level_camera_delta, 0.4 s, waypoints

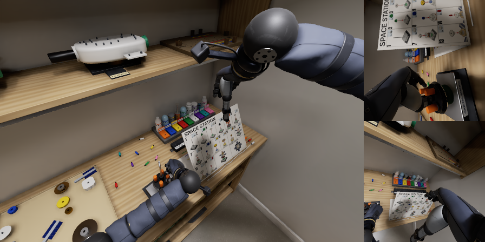R 114 248 362, 0 100 0, -3 0 100, 96, tips 15 -12 123, 21 106 124, 4 106 125, -13 107 122, -28 104 102. L -60 647 363, -59 80 8, -17 -3 -99, 14, tips 15 -26 124, 15 -66 126, 7 -44 65, -10 -42 58, -22 -41 53. Base. Head -2 41. Camera 775, 0 65 76, 100 0 0

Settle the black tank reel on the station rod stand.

R500500500 L500496500500500500502t500501500i500497500m500500506r500501505l500501504 B500500500
